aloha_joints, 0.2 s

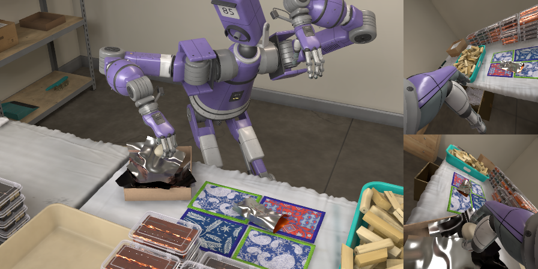R joints 114 117 -72 129 104 -55 -10, 361 -399 119, 0 0 -100, 94 35 0, 34, tips 16 20 124, 21 68 126, 4 70 126, -12 67 121. L joints 160 36 -66 119 -81 111 -96, 394 77 350, 0 0 -100, -100 0 0, 96, tips 15 12 123, 21 -106 124, 4 -106 125, -13 -107 122. Torso joints 259. Camera 1684 -754 1018, -80 29 -52, 35 94 -1
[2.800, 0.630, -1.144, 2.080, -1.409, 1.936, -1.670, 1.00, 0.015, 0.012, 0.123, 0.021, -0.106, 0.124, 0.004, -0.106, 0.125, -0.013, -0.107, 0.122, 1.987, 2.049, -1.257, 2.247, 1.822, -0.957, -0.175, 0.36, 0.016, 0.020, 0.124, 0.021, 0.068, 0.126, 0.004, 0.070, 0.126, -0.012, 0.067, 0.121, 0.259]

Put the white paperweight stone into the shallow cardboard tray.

[2.804, 0.629, -1.142, 2.076, -1.408, 1.938, -1.672, 1.00, 0.015, 0.012, 0.123, 0.021, -0.106, 0.124, 0.004, -0.106, 0.125, -0.013, -0.107, 0.122, 1.993, 2.109, -1.348, 2.246, 1.818, -0.897, -0.226, 0.21, 0.016, 0.033, 0.122, 0.020, 0.061, 0.124, 0.004, 0.066, 0.124, -0.012, 0.065, 0.121, 0.258]
